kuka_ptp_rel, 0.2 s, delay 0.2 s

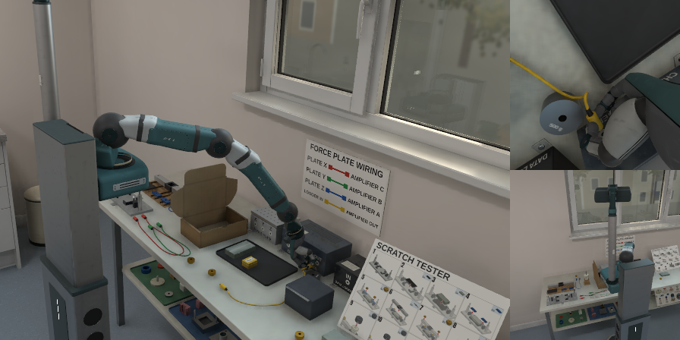R joints 33 90 51 14 -134, 623 -413 34, 36 -75 -56, 10 62 -78, 3, tips 18 34 106, 18 59 107, 6 45 63. Torso joints 872. Base. Camera -642 -1431 1012, 64 69 -36, 75 -66 6

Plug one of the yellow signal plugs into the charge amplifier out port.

PTP_REL {A1 -0.05, A2 0.55, A3 -1.26, A4 0.73, A5 0.05}
GRIP(0.0)
